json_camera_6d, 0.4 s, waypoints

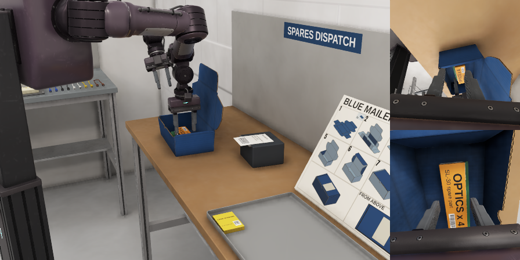R -36 -5 1602, 4 94 34, -96 13 -26, 55. L -125 -185 1758, 24 97 -11, 97 -24 -2, 34. Base. Camera 1447, -3 -94 -34
{"right": {"position": [-0.036, -0.005, 1.602], "rotation": [0.290, 0.319, -0.902, -0.956, 0.132, -0.261], "gripper": 0.055}, "left": {"position": [-0.125, -0.185, 1.758], "rotation": [0.041, 0.105, 0.994, 0.971, -0.240, -0.015], "gripper": 0.034}, "base": [0.000, 0.000, 0.000]}

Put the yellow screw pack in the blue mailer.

{"right": {"position": [-0.028, -0.050, 1.538], "rotation": [0.281, 0.317, -0.906, -0.959, 0.129, -0.252], "gripper": 0.055}, "left": {"position": [-0.125, -0.185, 1.758], "rotation": [0.032, 0.104, 0.994, 0.970, -0.243, -0.006], "gripper": 0.034}, "base": [0.000, 0.000, 0.001]}
